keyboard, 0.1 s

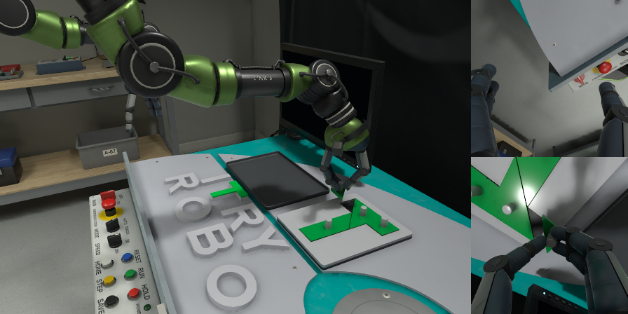R 222 395 690, 0 100 0, -91 0 41, 4, tips 0 -11 144, 12 10 146, -12 10 146. L -292 325 999, 0 100 0, -32 0 -95, 126, tips 0 75 145, 12 -74 147, -12 -74 147. Camera 459, -2 42 91, 100 5 0

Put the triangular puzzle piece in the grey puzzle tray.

R> a19 w14 x3
